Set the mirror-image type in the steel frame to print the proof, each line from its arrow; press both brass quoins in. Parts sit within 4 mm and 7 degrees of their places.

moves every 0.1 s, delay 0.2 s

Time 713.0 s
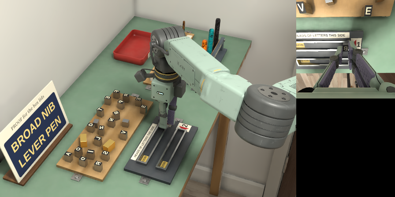C538 R520711492500600500540500592012e560639412

R500500501500500500507
hold
hold
hold
R500498500
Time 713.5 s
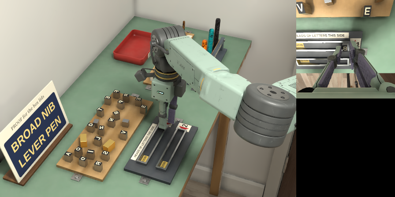C538 R520711492500600499540501592019e560639412

R500492500
R497486499
R489484496
R477485492
R460492487500499500500
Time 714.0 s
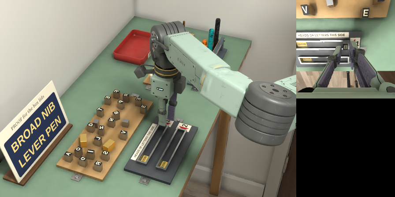C538 R519707492500600500540500592019e561637412

R448497483
R443501481500499500500
R441500481500499500500
R442500481500499500500
R446501483500499501500
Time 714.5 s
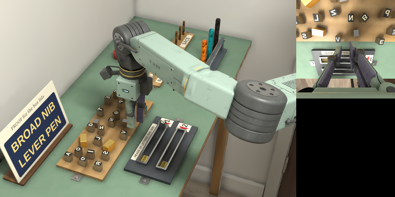C538 R496704484500600500538500592019e556639415

R458504487
R473506492499499501500
R487504496
hold
hold
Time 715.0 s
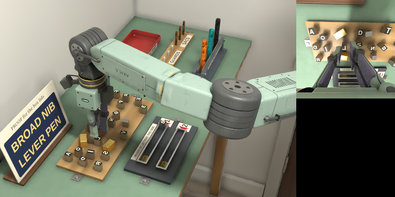C538 R475705477501600500537500593019e547644423

R500505500500501501500
R499510500
R500513500
R500512501
R500509500
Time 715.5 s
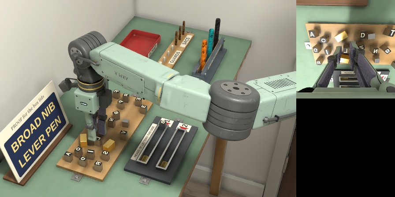C538 R474708477500600500537500593019e547645423

hold
hold
R500499500500501500490
hold
hold
